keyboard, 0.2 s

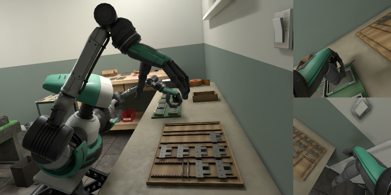R 20 130 520, -1 100 0, 99 1 -17, 96, tips 15 -12 123, 21 106 124, 4 106 125, -13 107 122, -28 104 102. L 130 399 1232, 12 97 -19, -97 16 20, 0, tips 18 -38 106, 19 -53 108, 6 -44 64, -10 -41 58, -22 -41 52. Base. Camera 1304, -3 25 97, 99 13 0

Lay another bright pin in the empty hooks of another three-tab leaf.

L> d3 f6 w23
